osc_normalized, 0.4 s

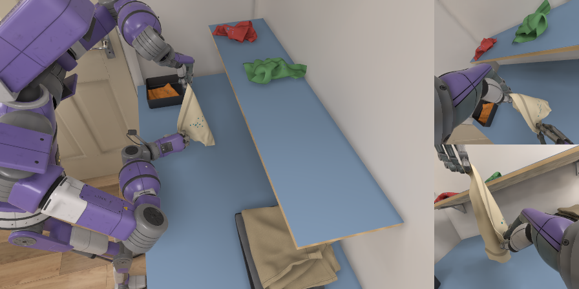R 430 115 915, 44 75 -50, 90 -33 30, 0, tips 15 37 125, 22 50 126, 4 48 126, -13 47 122. L 473 155 1110, 0 0 -100, -74 -67 0, 0, tips 15 -41 126, 23 -51 126, 4 -49 126, -13 -47 122. Base. Camera 416 -625 1700, 13 64 -76, 97 -23 -3

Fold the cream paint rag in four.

[-0.020, -0.107, -0.035, 0.000, 0.000, 0.000, 1.00, 0.000, 0.000, 0.000, 0.000, 0.000, 0.000, 0.000, 0.000, 0.000, 0.000, 0.000, 0.000, 0.000, 0.000, 0.000, 0.000, 0.000, 0.000, 1.00, 0.000, 0.000, 0.000, 0.000, 0.000, 0.000, 0.000, 0.000, 0.000, 0.000, 0.000, 0.000, 0.000, 0.000, 0.000]
